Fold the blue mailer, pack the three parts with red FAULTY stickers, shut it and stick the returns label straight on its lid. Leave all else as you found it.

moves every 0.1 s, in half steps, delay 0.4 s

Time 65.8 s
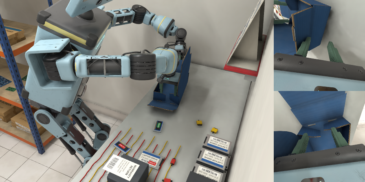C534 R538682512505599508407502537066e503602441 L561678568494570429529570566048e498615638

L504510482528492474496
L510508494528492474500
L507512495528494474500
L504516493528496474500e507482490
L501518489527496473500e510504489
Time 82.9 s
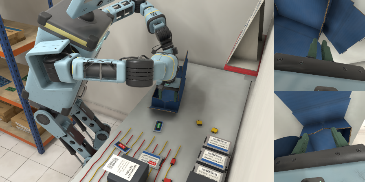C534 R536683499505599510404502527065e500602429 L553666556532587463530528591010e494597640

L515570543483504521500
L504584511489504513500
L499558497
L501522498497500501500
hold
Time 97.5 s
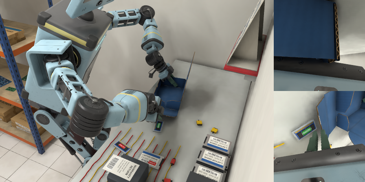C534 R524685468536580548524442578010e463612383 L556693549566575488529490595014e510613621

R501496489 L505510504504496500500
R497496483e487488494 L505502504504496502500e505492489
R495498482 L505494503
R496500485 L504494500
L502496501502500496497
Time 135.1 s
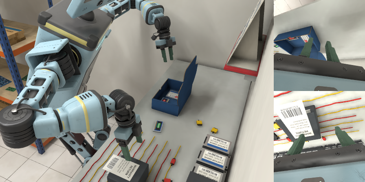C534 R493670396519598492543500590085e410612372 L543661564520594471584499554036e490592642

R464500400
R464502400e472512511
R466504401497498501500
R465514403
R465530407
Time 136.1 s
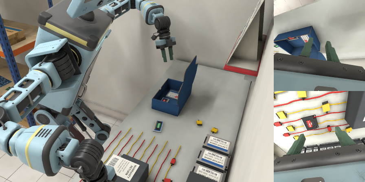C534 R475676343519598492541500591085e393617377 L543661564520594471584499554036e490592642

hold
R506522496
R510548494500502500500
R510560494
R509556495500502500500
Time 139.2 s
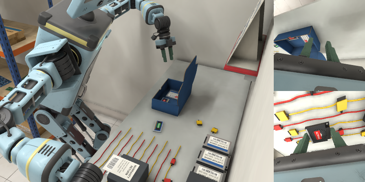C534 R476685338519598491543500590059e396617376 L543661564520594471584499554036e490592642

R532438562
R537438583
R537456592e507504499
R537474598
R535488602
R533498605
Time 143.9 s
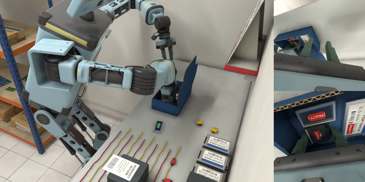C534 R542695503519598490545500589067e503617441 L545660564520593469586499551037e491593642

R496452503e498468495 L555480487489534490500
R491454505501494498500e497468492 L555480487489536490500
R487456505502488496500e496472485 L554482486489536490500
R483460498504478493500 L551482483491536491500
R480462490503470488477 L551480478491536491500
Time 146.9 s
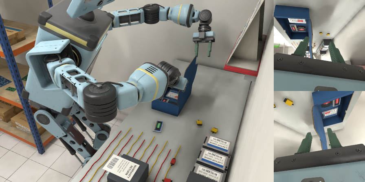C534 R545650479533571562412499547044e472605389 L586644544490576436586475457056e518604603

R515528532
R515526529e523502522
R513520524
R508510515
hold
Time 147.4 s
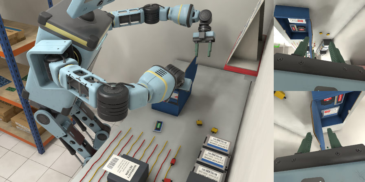C534 R550658488531571564410499544044e480609396 L586644544490576436586475457056e518604603

hold
R501500498500500500460
R500500500500500500460
R500500500500500500464
hold
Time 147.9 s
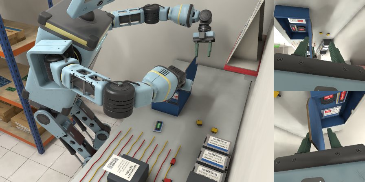C534 R552660491531571563410499544044e483609399 L586644544490576436586475457056e518604603

hold
hold
hold
hold
hold
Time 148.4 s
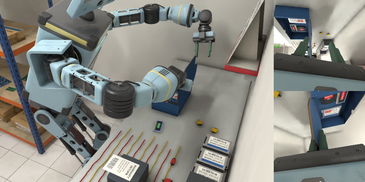C534 R552660491531571563410499544002e483609399 L586644544490576436586475457056e518604603

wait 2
L499498497
hold
L500500500
hold
R497500501499500497500
R491502505494500486500
R482502509487500476500
R476504513484500470500
R476504513485498471500 L500504496
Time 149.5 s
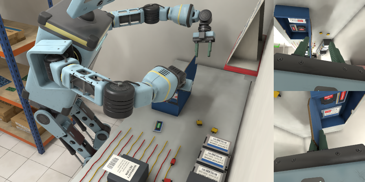C534 R551660491531571563410500544002e483609399 L586643543490576436586475457056e518604603

R485502508491498482500e497496496 L496528480
R496500503e500496500 L492554463
Re500498500 L490568453
L487564458
L461550483
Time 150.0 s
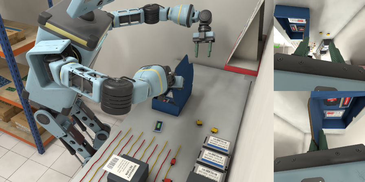C534 R546661494548569555414525543002e482605398 L585646542490576436586475457056e518605603

L437530511e474502581
R500500500 L428518511496502500500e473498578
L430514488491504505500e480506550
L440512455488506507500e491514518
L450506433487506509475e500518496
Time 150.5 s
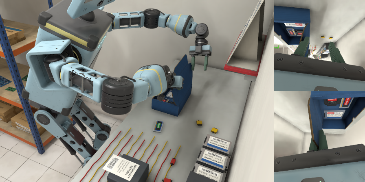C534 R547661494547569556413525542002e482604398 L577660535491576436586474457056e516611609

L469498440488504507500e509514482
L492498471
L504498493
hold
hold
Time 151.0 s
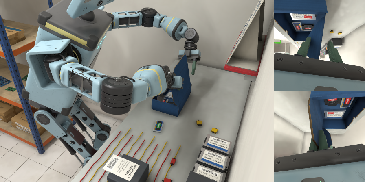C534 R546661493547569555413525543002e482604398 L564662525485569429586474456034e514614614

L499498497500500500469
hold
hold
hold
L502500501
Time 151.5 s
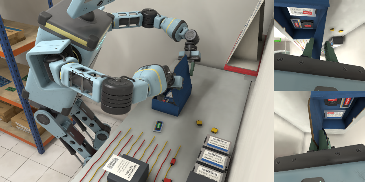C534 R547661493547569555413525543002e482604398 L564662524484569429586474456023e514614613

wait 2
R495496493501500498540
R488490483500500500540
R471476455497500501540
R453466428495502502534
R446464411492502503500e418470440
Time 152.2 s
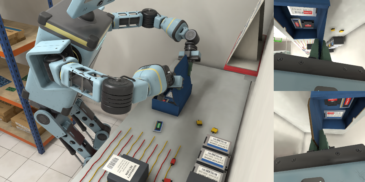C534 R547661494547569555413525543002e481604398 L564662524484569429586474455007e514613613

R451472409491502505500e417476446
R485482426494502504500
R524494447496502505500
R553496468496500503500
R563504489495500502500
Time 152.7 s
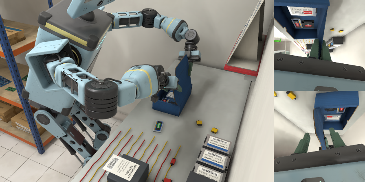C534 R537654477547572551414526543056e464599385 L564662524484569429586475456007e514613613

R565526523495502502500
R551544556e571502550
R501544567497502501500e549500537
R454530562500500500500e519498516
R452518561505498498500e514508512
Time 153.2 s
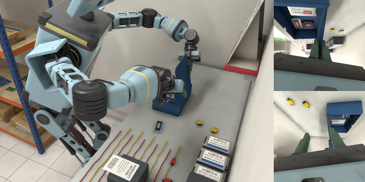C534 R546653467546575547413526543056e469599388 L564662524484569429586475456007e514613613

R476514568509496495500e524520519
R507510577514496494500e535526528
R525504577515494492474
R526500546510496494500
R514496513
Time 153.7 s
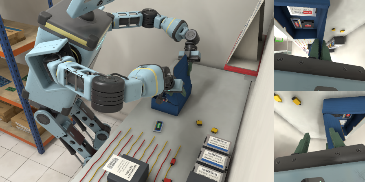C534 R544661483546575548414526543055e478601395 L563662524482569430585475454007e514614612

R505496498
hold
hold
R500500500500500500470
R500500500
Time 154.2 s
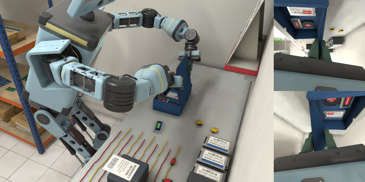C534 R547662496548569555413526543030e483604400 L564662524484569429586475456007e514613613

hold
hold
hold
hold
L499498502500496500537
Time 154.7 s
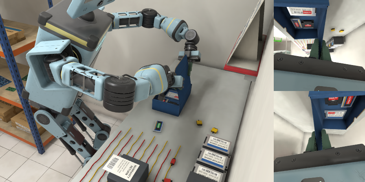C534 R547662495547569555413526542008e483604400 L564662524484569429586474455007e514614613

L497494510500496500540
L500488536505496498540
L508478562509496495540
L516464577512496493539e482464538
L519450570517496493515
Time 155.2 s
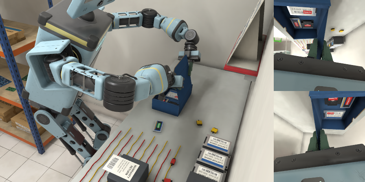C534 R547662495547569555413526542007e483604400 L563661525484569429586474456027e514613614

L510444516522494491500
L499444462526492488500
L493440432528492485500
Re500500500 L493438428528492485500e513422437
L492440429529492485500e509420427
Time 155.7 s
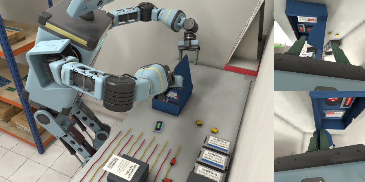C534 R547662496547569555413526542007e483604400 L566651539492578438586475456070e510604621

L493442432529492485500e507428419
L494444430528492485500e501432411
L496454431527492486500
L501500443519494489500
R499502502500500500500 L503544462512496495500
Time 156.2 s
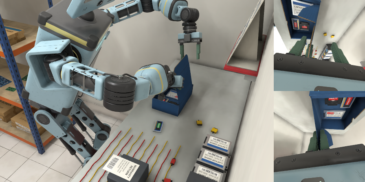C534 R547662496548569555413526543007e484604400 L564635521507592461586475456070e513584603

L478556496509498509500
L449540522510500520500e499502511
L440534531514500527500e501504507
L449538526517500533500e508518488
L468548515518502536500e515532465
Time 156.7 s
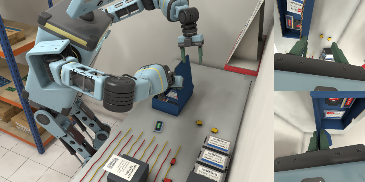C534 R547662495548568555413526543007e483604400 L562637509513597478587478456070e515579587

L486552506518502536489
L493552505520500537500
L496548505518500536479
L499542502514500527500
L503532499509500518500
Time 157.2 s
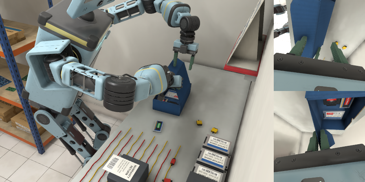C534 R546663496546568556412527540008e484604400 L553646513486599492589508455067e517584581

L500520500504500511500
hold
hold
hold
R495504502495502488500 L493514505494502486491
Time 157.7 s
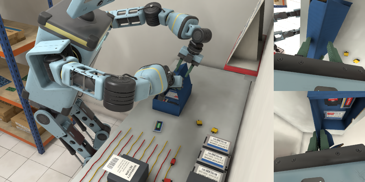C534 R547662496547569556413526541007e484604400 L553653514465593503584533458047e519595568

R486508506487502476500 L481520511486502473500
R480510510485502471500 L474522516482500469500e497462597
R479512512484500470500 L474522516482500469500e490464589
R481514511484500470500 L474526516483500467500e488472579
R481516511484500470500 L475528515483500467500e485478571
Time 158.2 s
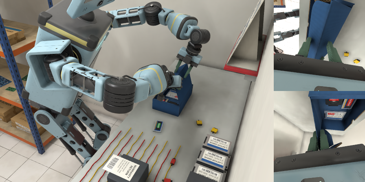C534 R546663496554566552416536541007e483607400 L550655514473596499587524456039e519592576

R481516511485500468500 L475528515482500469500e485484562
R482518509485500468500 L478530514482502469500e485486553
R484518510484498470500 L480532513483502467500e485486544
R485520508485498468500 L481534511483500467500e488490534
R485520508485500468500 L481536511482500469500e494510530
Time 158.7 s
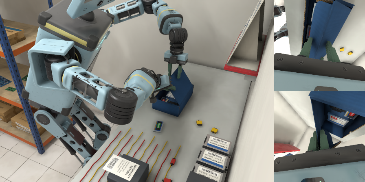C534 R541667499573554542432566533007e484619402 L544662518504599483589489456039e515584596

R486520506486500469500 L483534507484502470500e501538538
R488522505485500468500 L486538506484502470500
R491524505485500468500 L488538505482500469500
R494516504491500478500 L492526503486500478500
R496506503497500492500e501506507 L497512501494500490500
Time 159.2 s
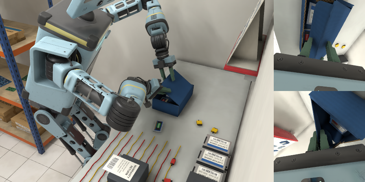C534 R537672501587535535456587521007e485631407 L539670521533589468580456459039e513586606

hold
hold
R499500502501498498510 L500502500502500501505
R499498502501498498508
hold
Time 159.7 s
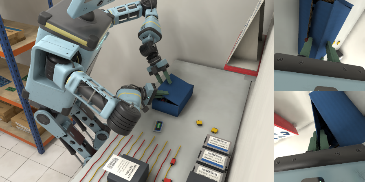C534 R535675501591524533470594514007e485637410 L537675521547579461571440464039e514596612

R487494494
R469488487
R446482478
R432476471e477496469 L500504500500500500506
R462470459e476476459 L499504502505500509500
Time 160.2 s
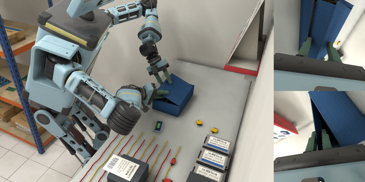C534 R534675501591523534471595514015e485637409 L537675521547579461571440464044e514596611

R516466445500502500521e470454447 L494506504510500520512
R543464425e457442439 L490506506515500529500
R543466408498504499500e440442431 L485508508517500533511
R526472397497506496500e423454431 L481510511517500533500e502484479
R510476393495506496500e408462433 L480512510517500533500
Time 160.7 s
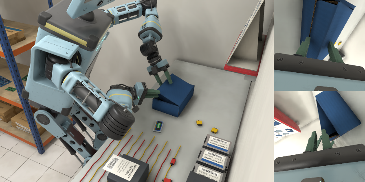C534 R526668492591523533471595514021e478632399 L537676522541584464575446462063e514593610

R495486393495506496500e396470436 L482518509517500533500
R482492391495506496500e388478447 L491516505516500530500
R472494393497506496500e376480453 L495516502515500529500
R462500395497504496500e372484466 L496516503514498527500
R455500400497504496500 L504488502505500522500
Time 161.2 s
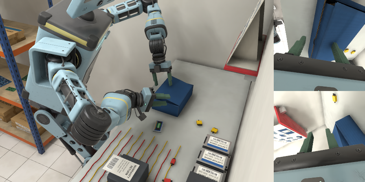C534 R532661464593521528474596513036e457620380 L532678524514596478587477456074e515588603

R447500403496504498500 L515446501493500514460
R437500411496504498500 L538434503484500510460
R427502417497504496500 L564448507482500509460e497508525
R422502424497504496500 L581470508483500512460
R417502428498504499500 L586480506484500510460
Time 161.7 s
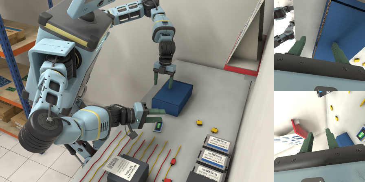C534 R522660436595519524478597511036e421616372 L533675524492598483589499455070e516592602

R414502440498504499500e379480547 L585484508484500510500
R411502450496504498500e406462547 L581486508485500508500
R407504459497504496500e437434538 L563490504488500505500
R401506469497504496500 L530502503
R398502472497504496500
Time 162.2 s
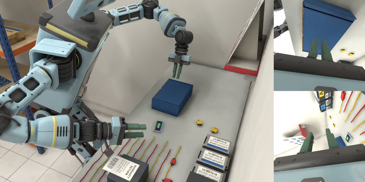C534 R500660416596517520480598510036e385611380 L553666526483593468589500455000e517598604

R397504465495504496500
R407508450e482448527
R421514434e495464515
R444512441 L501500498
R475506470
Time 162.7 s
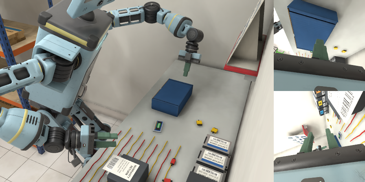C534 R473662405598515515484598508036e371593391 L561665527481591463589500455000e518601601

hold
hold
hold
R500500500
R501506498
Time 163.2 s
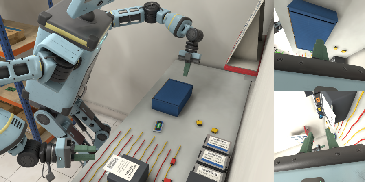C534 R461664394598514515484598508036e371587392 L562665527481591463589500455000e518601601

R507536499
R520566501
R542566505e533568460
R559548507e544552461
R550524507e544532470
R530510506e528512483
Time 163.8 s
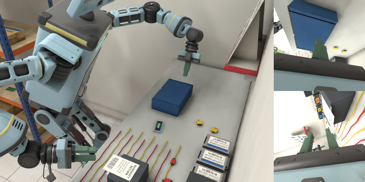C534 R462669394598514515484598508036e374594388 L561665527481591463589500455000e518601601

R513502502e512500493
Re503502499
hold
R500500500500500500464
hold
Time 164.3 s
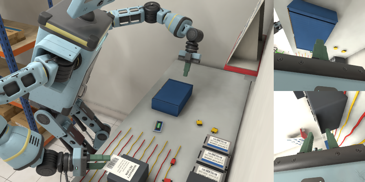C534 R473678396598514515484598508036e383602381 L562665527481591463589500455000e518601601

hold
hold
hold
hold
R497496501
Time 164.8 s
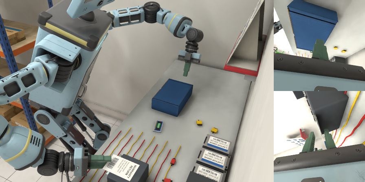C534 R473678396598514515484598507013e382602382 L562665527481591463589500455000e518601601

R500468500
R500434500
R497418501e454442540
R497422501e461444539
R500452500e480468523
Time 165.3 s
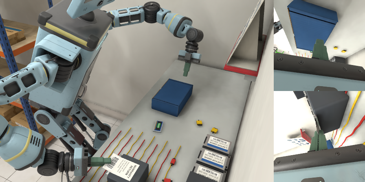C534 R474677396598514515485598508000e381600383 L562665527481591463589500455000e518601601

R502484501
hold
R500500500
R505500504
R534500526
